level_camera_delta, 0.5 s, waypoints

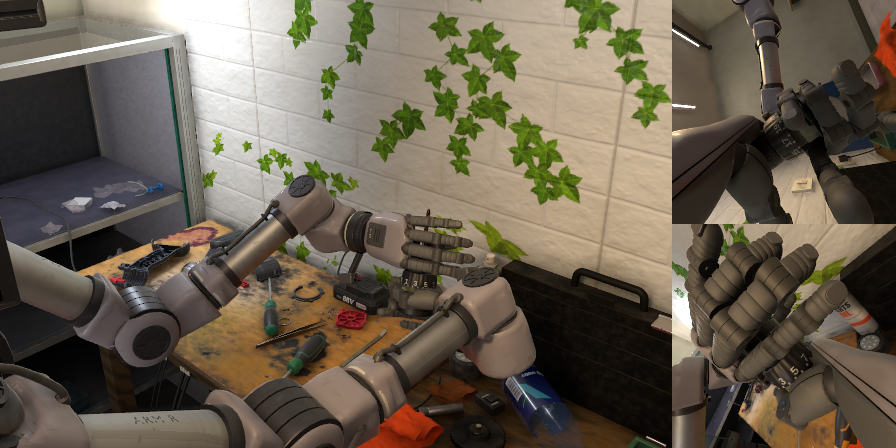R 52 555 921, -92 9 38, 39 28 88, 0, tips 28 57 106, 26 108 122, 5 32 96, -11 54 122, -40 102 103. L 160 499 925, 99 16 -4, -2 34 94, 96, tips -2 10 121, 26 -105 125, 5 -102 125, -15 -94 121, -40 -102 103. Base. Camera 1462, -1 43 90, 100 3 0

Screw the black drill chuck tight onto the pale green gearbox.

R500499501500500500500t500509493i500499501m500497497l500499501 L498505517502465512500t500501500i500500500m500496501r498488501l500500500 B500501500
